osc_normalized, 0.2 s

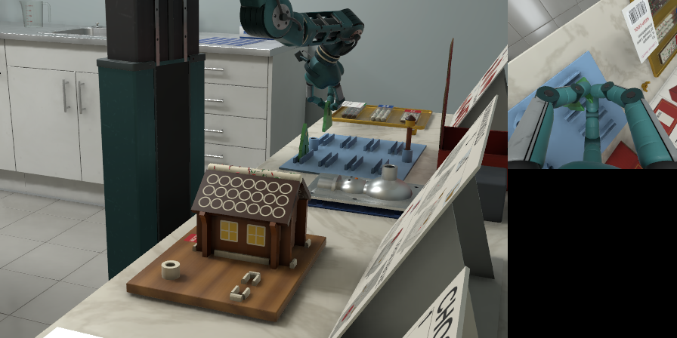R 88 447 907, -11 56 -82, 77 57 29, 2, tips 0 -11 151, 5 3 149, -10 6 151. Base. Camera 858 -1068 1234, -53 80 -29, 83 56 2

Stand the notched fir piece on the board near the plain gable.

[0.038, -0.038, 0.037, -0.014, 0.007, -0.098, 1.00, 0.000, 0.000, 0.000, 0.000, 0.000, 0.000, 0.000, 0.000, 0.000, 0.000, 0.000, 0.000]
